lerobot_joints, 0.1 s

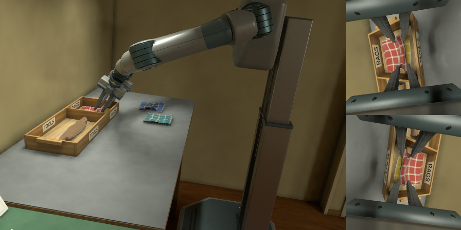R joints 62 21 -88 82 40 -62 -20, 732 -52 61, 46 12 -88, 88 0 47, 23. L joints 69 21 -100 83 45 -55 -13, 731 54 60, 46 -13 -88, -89 0 -46, 24. Torso joints 846. Base. Camera 225 1503 604, 9 -94 -34, -99 -13 10
{"right_j1.pos": 61.8, "right_j2.pos": 21.0, "right_j3.pos": -87.6, "right_j4.pos": 82.4, "right_j5.pos": 40.2, "right_j6.pos": -61.7, "right_j7.pos": -19.9, "right_grip.pos": 18, "left_j1.pos": 69.1, "left_j2.pos": 21.0, "left_j3.pos": -99.7, "left_j4.pos": 82.6, "left_j5.pos": 44.8, "left_j6.pos": -55.2, "left_j7.pos": -12.9, "left_grip.pos": 19, "t1.pos": 846.3, "forward.pos": 0.0, "left.pos": 0.0, "turn_left.pos": 0.0}

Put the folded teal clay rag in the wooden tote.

{"right_j1.pos": 64.5, "right_j2.pos": 21.8, "right_j3.pos": -87.2, "right_j4.pos": 85.1, "right_j5.pos": 45.5, "right_j6.pos": -65.2, "right_j7.pos": -20.8, "right_grip.pos": 21, "left_j1.pos": 71.6, "left_j2.pos": 21.9, "left_j3.pos": -98.9, "left_j4.pos": 85.3, "left_j5.pos": 50.3, "left_j6.pos": -58.4, "left_j7.pos": -14.7, "left_grip.pos": 19, "t1.pos": 845.8, "forward.pos": 0.0, "left.pos": 0.0, "turn_left.pos": 0.0}
